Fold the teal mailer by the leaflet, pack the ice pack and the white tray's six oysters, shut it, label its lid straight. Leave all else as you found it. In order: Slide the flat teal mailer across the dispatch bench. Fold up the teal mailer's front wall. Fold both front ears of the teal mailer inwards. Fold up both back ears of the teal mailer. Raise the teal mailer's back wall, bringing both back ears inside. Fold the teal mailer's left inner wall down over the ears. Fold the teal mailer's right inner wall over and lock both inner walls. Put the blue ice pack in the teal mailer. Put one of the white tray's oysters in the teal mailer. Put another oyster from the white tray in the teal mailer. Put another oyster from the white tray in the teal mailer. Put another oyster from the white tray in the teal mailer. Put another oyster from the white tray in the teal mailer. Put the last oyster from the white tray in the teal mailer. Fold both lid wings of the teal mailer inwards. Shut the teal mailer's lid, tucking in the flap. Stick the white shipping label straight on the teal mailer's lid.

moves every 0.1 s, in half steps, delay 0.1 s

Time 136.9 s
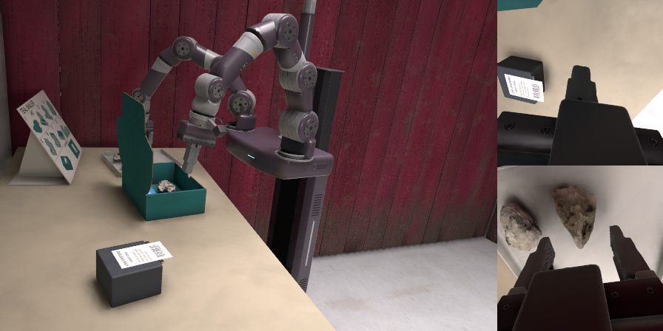C517 R395621655500600500583500555072e438509650 L467585497482598490585521549000e520486538

R495520511500502500500
R491540516
R494548513499502502500
R498544506
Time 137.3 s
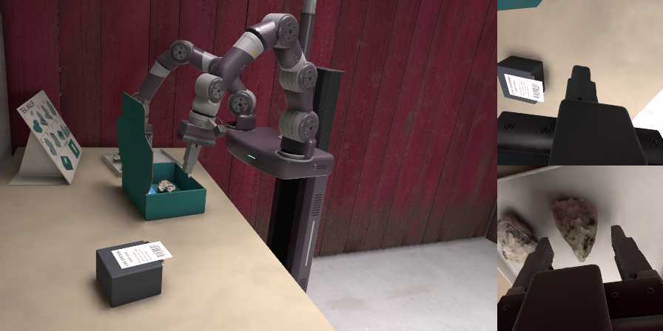C517 R393627657501600500584500554075e436513651 L467585497482598490585521549000e520486538

R502524501
R502506499
hold
R502498501502500501492
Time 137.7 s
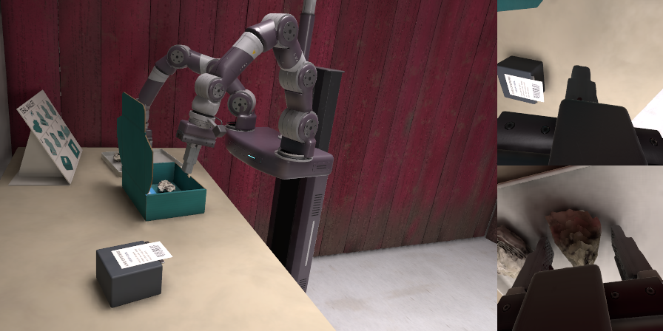C517 R393632657500600500584500554075e433517652 L467585497482598490585521549000e520486538

hold
R502498501500500500492
hold
R502496499500500500492
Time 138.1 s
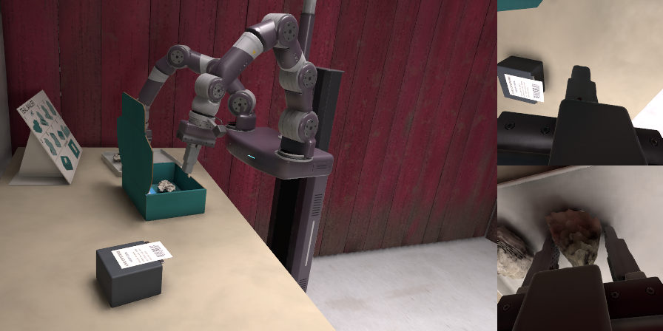C517 R393632658500600500584500554059e433517652 L467585497482598490585521549000e520486538

hold
R500498500500500500492
hold
R502498501499500502492
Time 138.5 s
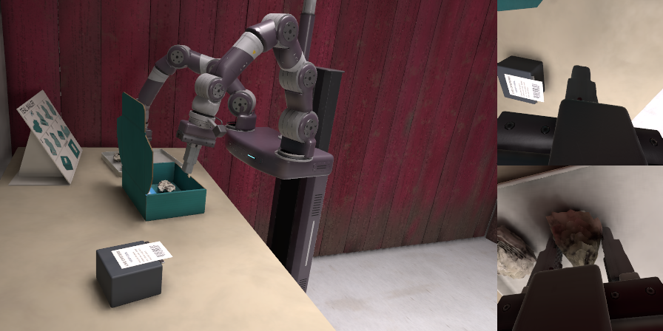C517 R393632657500600500584500554051e433517652 L467585497482598490585521549000e520486538

hold
R502498499500500500500
hold
hold
